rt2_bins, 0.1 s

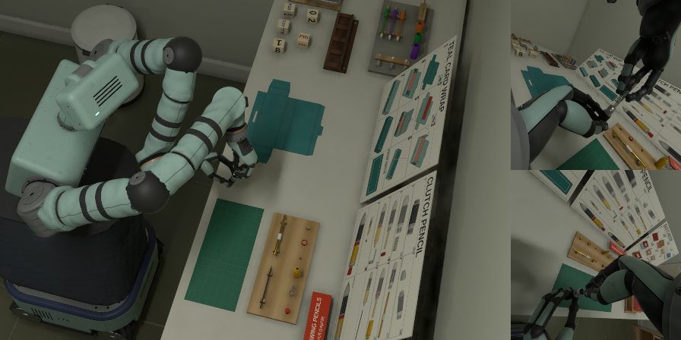R 541 13 179, -29 -6 -95, 85 -48 -23, 0, tips 13 32 104, 17 40 105, 3 47 106. L 521 16 120, 88 -41 -26, -42 -91 0, 10, tips 12 -27 105, 18 -50 105, 3 -49 105. Base. Camera 794 -970 1777, -11 52 -84, 97 24 2

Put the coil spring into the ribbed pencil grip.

0 129 127 128 132 128 126 255 127 127 128 128 128 128 128 128 128 128 128 128 128 128 128 255 128 128 128 128 128 128 128 128 128 128 128 128
